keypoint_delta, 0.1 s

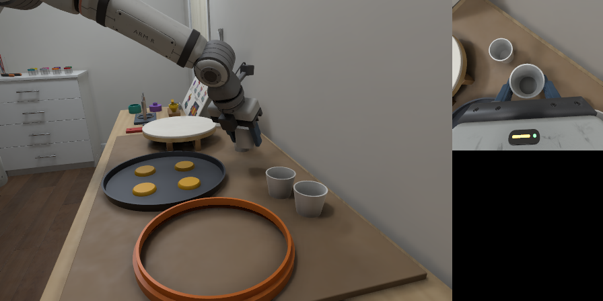R 43 234 683, 30 85 44, 84 -1 -54, 56. Camera 316, -1 36 93, 100 3 0

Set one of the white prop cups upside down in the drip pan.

R479484480482517469476517477
